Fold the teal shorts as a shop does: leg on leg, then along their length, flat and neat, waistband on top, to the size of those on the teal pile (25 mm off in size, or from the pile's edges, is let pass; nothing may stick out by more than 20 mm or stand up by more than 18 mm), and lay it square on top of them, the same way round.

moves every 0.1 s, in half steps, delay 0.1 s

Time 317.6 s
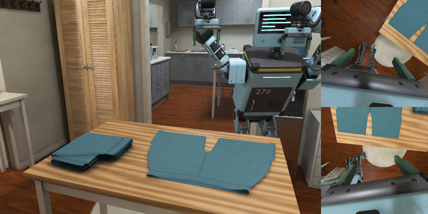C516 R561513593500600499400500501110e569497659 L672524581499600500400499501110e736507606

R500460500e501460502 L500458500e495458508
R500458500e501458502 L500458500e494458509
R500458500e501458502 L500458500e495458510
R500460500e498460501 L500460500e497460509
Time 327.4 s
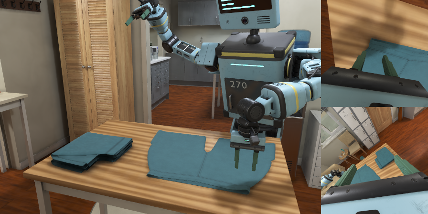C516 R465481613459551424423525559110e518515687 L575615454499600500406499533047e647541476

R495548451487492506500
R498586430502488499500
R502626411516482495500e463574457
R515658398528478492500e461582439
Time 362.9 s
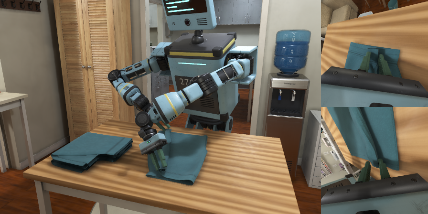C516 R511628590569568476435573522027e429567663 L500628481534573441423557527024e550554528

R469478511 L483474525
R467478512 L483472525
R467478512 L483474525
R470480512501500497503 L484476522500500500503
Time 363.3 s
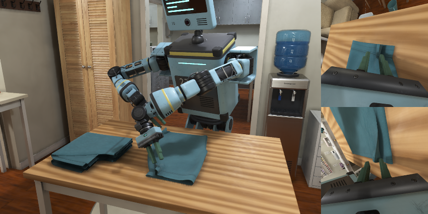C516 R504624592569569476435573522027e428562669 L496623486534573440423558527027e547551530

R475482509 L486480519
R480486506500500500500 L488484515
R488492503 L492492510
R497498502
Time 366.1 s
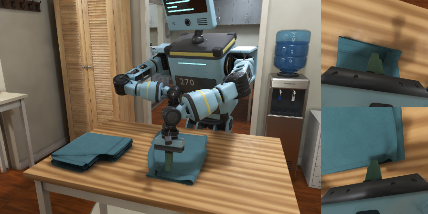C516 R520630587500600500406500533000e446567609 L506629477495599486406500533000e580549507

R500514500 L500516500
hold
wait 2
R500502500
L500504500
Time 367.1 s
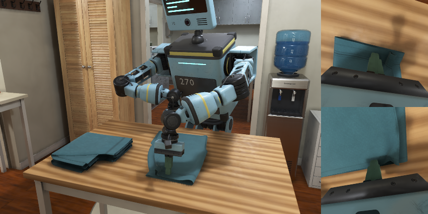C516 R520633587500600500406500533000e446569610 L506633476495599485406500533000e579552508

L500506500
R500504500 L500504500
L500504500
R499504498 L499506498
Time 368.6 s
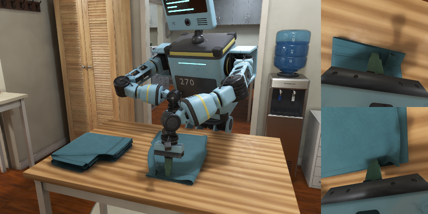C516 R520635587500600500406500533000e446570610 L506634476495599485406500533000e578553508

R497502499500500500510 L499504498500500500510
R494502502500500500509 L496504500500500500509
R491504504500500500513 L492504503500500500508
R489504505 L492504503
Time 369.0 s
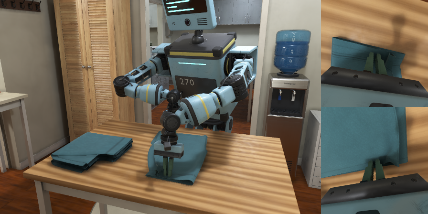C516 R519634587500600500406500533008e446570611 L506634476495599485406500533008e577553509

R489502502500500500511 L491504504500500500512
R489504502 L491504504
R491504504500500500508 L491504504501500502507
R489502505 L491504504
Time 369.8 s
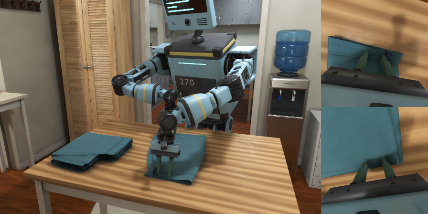C516 R515634588500600500406500533048e443569614 L502634478494599485406500534042e574553510

R491502504500500500508 L491504504500500500508
R491504504 L491504504
R491504504502500499509 L492506503500500500508
R489502505 L492504503
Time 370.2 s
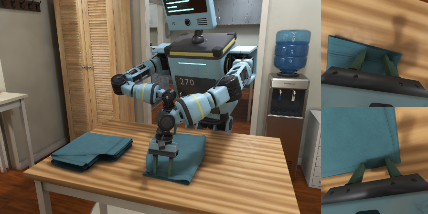C516 R513634589500600500406500533064e441568616 L500634478494599485406499534057e573554511

R489502505501500502508 L491504504500500500507
R489504505 L489504502
L492504503
R495502503
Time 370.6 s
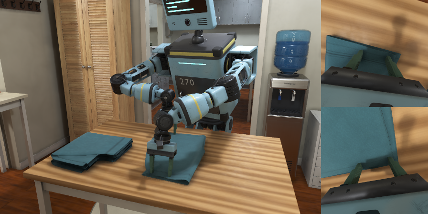C516 R511634590500600500406500533075e440567618 L499634479494599485406500534065e571554512

R497502502
R498504501
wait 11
R498496501 L500498500
R497486499500498500500 L500490500500498500497
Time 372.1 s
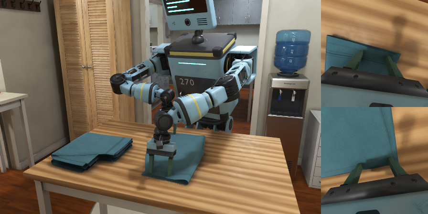C516 R511634590500600500406500533075e440567618 L499634479494599485406500534065e570554512

R497480499500496500500 L502484499500494500500
R498476497500490500497 L503480498500490500500
R497474492500484500500 L506478498503484501500
R498474489500478500500 L506478498504478502497
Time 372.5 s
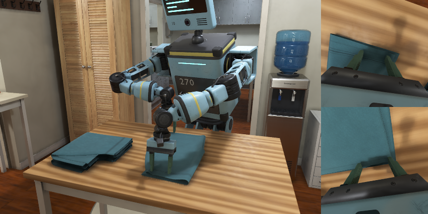C516 R510630589500600500404500529071e439565618 L499631479495599485405500530062e571552511

R497474488500474500500 L509480499503474501500
R495474484500472500500 L511480498503474501497
R493472481502472499500 L514478496504472502500
R490474478502472499497 L516480495504470502496
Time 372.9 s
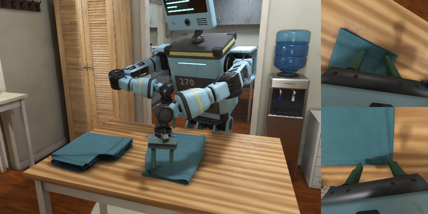C516 R510625587500600500401500511072e438560616 L501626478497599487401498512056e573550510

R488474474500470500500e498466489 L518482495503470501500
R489474472500468500500e498466489 L523482495503468501497
R488476470500468500500e500472493 L525482494503468501500
R488478467500468500497e500474493 L525486494504468502496
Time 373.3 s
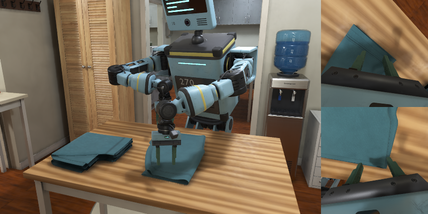C516 R507619581500600500401500488069e438553614 L505622477499599489401497488049e577547508

R486480464500466500500 L525490494504466502500
R485482462500466500500 L526490493503466501496
R482482461500466500500 L528488492503466501500
R483486463500466500497 L529492493504466502497
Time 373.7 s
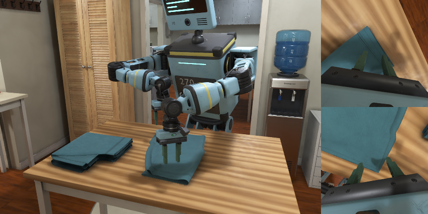C516 R504614573500600500407500463066e438548612 L511619476500600491407497463041e581545506

R485488462500466500500 L528494492504466502500
R485490462500468500500 L526496493504468502496
R485492462500468500500 L526498493504468502500
R486492464500468500497 L525500494503468501497
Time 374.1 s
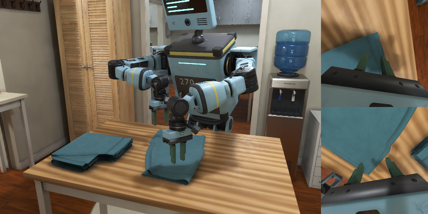C516 R501611565500600500419500441063e439545610 L517617474501600494420497440034e587544504

R487494465500468500500 L523500495503470501500
R487498468500470500500 L523500495503470501497
R488500470499472498500e506492491 L520502494503470501500
R490500473499472498500 L517504494504472502500
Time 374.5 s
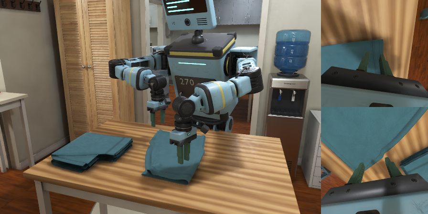C516 R498610557500600501436500423060e440544608 L522617472501600496436498423028e591544503

R489502476500474500500 L516506495504474502500
R491504479498476501497 L514506496503476501495
R494504483498478501500 L511504498503478501500
R495504484500478500500 L509504499501480502500
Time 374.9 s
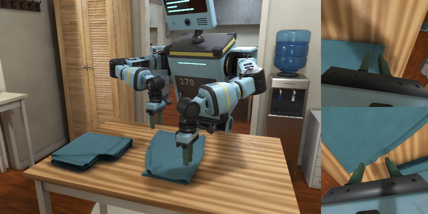C516 R495610552500600500453500412056e442543606 L525618471501600499453499412023e594545502

R496504486500480500500 L508506497501482502500
R496504491500484500500 L505506497502484499500
R497504495
L501502502500498500500
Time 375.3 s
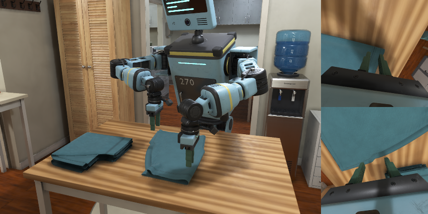C516 R495611549500600500467500406057e443543605 L527619471500600500466500406023e595545502

R500500500
L500500500
hold
L500502500
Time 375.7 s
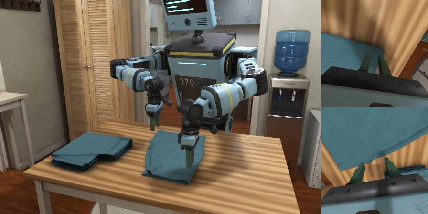C516 R494611548500600500467500406057e443544605 L527619471500600500467500405023e596545502

L503506498500500500503
L506516494
L507524493500500500503
L506530491
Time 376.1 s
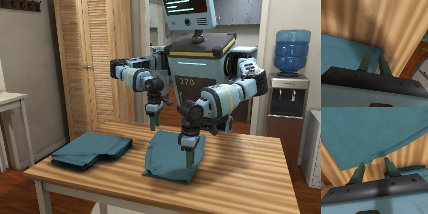C516 R494611549500600500467500406057e443544605 L528621470500600500467500405026e596546502

L506530491
L504526495
L501520497
L496516500
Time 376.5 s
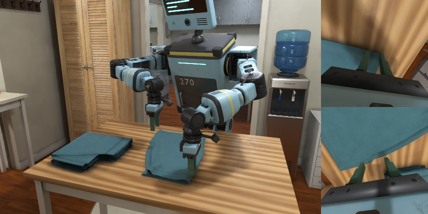C516 R494611548500600500467500406057e443544605 L529627469500600500467500405029e595550503

L494516502
L492514503
L492514503
L492514503
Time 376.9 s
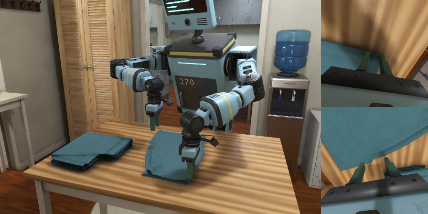C516 R494611548500600500467500406057e443544605 L528631469500600500467500405029e593552503

L494514502
hold
hold
hold
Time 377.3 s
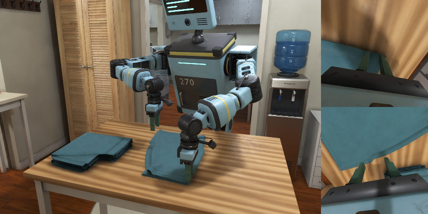C516 R494611549500600500467500406057e443544605 L526633469500600500467500405029e591553504

hold
L500504500
L500508500
L500510500
L500510500
L500512500
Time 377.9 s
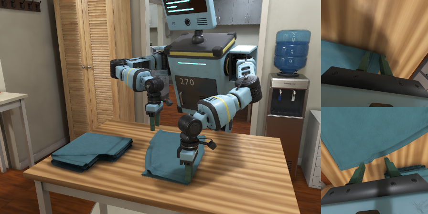C516 R494611549500600500467500406057e443544605 L526634469500600500467500405029e591554504

L502512499
L502514499
hold
L504510500
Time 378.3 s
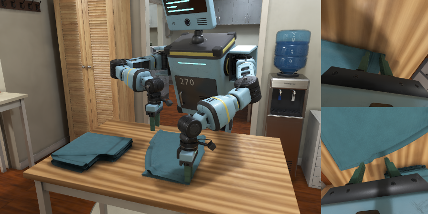C516 R494612549500600500467500406057e443544605 L526634469500600500467500405029e590554505

L504512500
hold
L504514500
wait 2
L507500503
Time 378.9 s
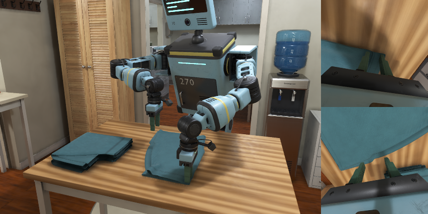C516 R494611549500600500467500406057e443544605 L526635469500600501467500405028e590554505

L509486506499500498503
L511474514
L515464526498500501507
L520466539
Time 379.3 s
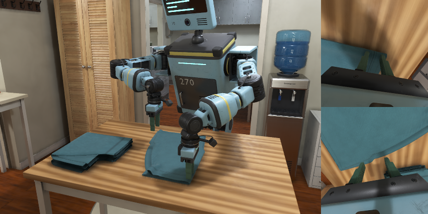C516 R494611548500600500467500406057e443544605 L528631472500600500467500405038e593552503

L523470547500500500506
L527480554
L528486558502500499506
L528496558
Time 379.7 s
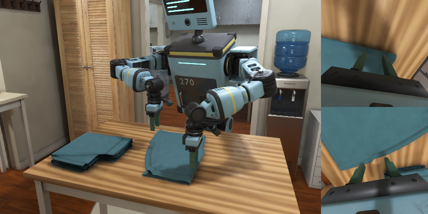C516 R494611548500600500467500406057e443544605 L533625482500600499467499406050e604547501

L525504550500500500506
L519514540
L513520532502502499503
L509522521
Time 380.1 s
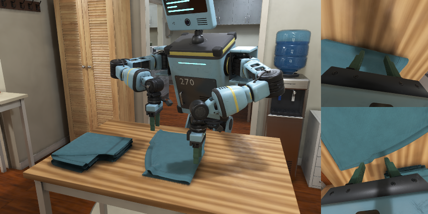C516 R494611549500600500467500406057e443544605 L538626493500600499467499406060e611546501

L502522511
L496522505
L491518504
L489516505
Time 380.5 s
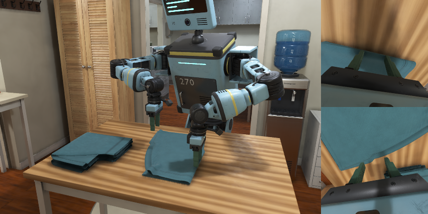C516 R494611548500600500467500406057e443544605 L538631495501600500466500406059e611549501

L488516503
L488516503
L489514505
L495512503
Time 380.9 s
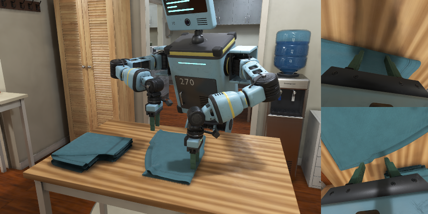C516 R494611549500600500467500406057e443543605 L535634496500600500466500406059e608551502

L500506500
hold
hold
L500508500
L500510500
hold
L500512500
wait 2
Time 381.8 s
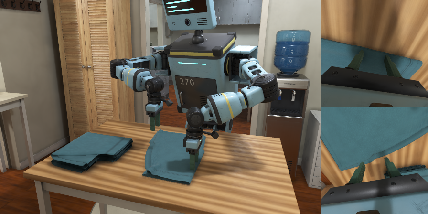C516 R494611549500600500467500406057e443544605 L535634496501600500466500406060e607551502

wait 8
R499500498500506500500 L501506502
R499500498500514500500 L501498502
R501502497500518500500 L502490503
R501502497500520500497 L502484506
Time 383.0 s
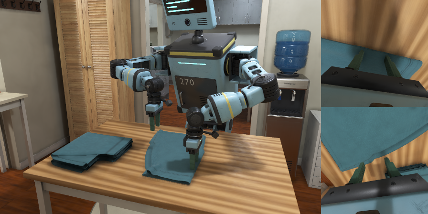C516 R494611548500600500462500407057e443544605 L535634496501600499466500406059e607551502

R500502496500522500500 L501480509
R500504496500526500500 L502478511
R498508494502528499500e502500496 L504478514
R499508491502528499500 L505478518
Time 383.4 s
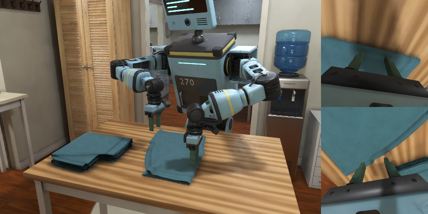C516 R494612548500600500447500415054e443545605 L535630498500600499466500406059e609549501

R499508491500528500500 L504480521
R499510491500530500497 L505480523
R499514487500532500500 L508482528500498500500
R499514487500532500500 L508482531
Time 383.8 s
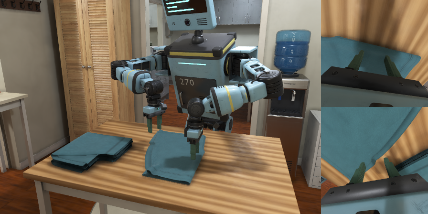C516 R494614546500600501429501429054e444546604 L537625502500600499466499406059e611547501

R499516487499532498500 L507484533
R499516487499534498500 L508486535
R497516485500534500500 L509488537
R497516485500532500500 L509488537501500502500
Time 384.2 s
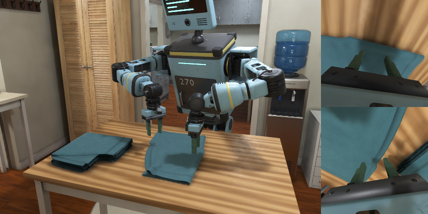C516 R494617543501600500414501449051e445548603 L538621510500600499467499406059e613546501

R499518487500532500497e509506492 L509490537
R499518487500532500500 L508492535502500499497
R499518487500532500500 L508494535
R500520488500532500500 L507496533e502496499
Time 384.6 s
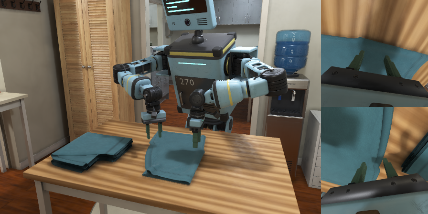C516 R493621539501600500404501472048e447550601 L541619518500600500467499406056e614545501

R499518491500530500500 L508496531e497492499
R498516494500528500500 L508496528
R498516494500526500500 L506498525
R500516493500524500497 L507498522
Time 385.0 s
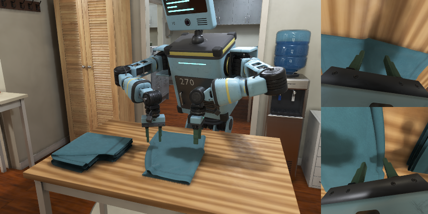C516 R493625537502600500400502495048e449553600 L542618524500600500467500406056e614544501

R500514496500522500497 L505498518
R501512497499518498500 L505500516
R499510498499510498500 L503500512
R500508500500504500500 L504500509
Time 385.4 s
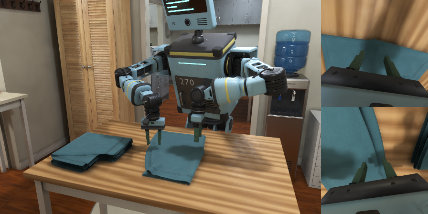C516 R493628536502600499401502512045e450556600 L544618529500600500467500406056e614544501

R500506500
L501502502
R500500500
hold
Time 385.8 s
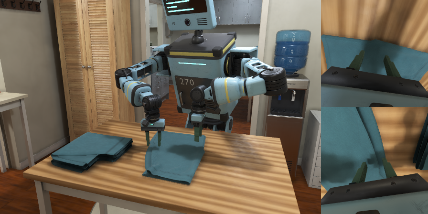C516 R493629536502600499401502514045e450557600 L544618530500600500467500406056e614545501

R500500500
R502504499
R504508500
R507512500
R506514498
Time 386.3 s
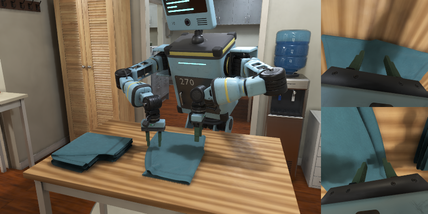C516 R494630536502600499401502514045e450557599 L544618530500600500467500406056e614545501

R506514498
R504510500
R503506501
hold
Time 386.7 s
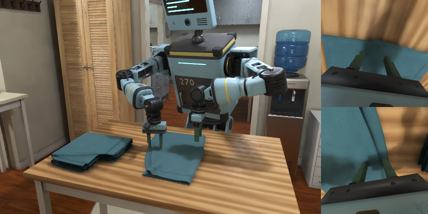C516 R495633536502600499401502514045e452559599 L544618530500600500467500406056e614545501

hold
hold
R502502499
hold
R500504500
